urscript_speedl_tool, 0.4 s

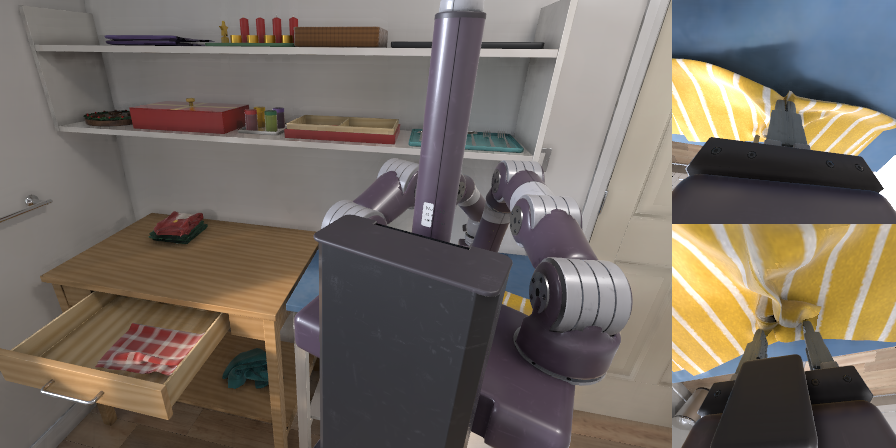R 408 713 906, 2 99 13, 96 2 -28, 53. L 439 655 1021, 0 100 4, 98 0 -19, 2. Base. Camera 1537, 0 42 91, 100 -1 0

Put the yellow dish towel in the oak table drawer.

speedl(in_tool([-0.002, 0.000, 0.011, 0.00, 0.00, 0.00]), a=5) # right
rq_move(112) # right
speedl(in_tool([0.000, 0.000, 0.000, 0.00, 0.00, 0.00]), a=5) # left
rq_move(255) # left
set_base([0.000, 0.000, 0.000])
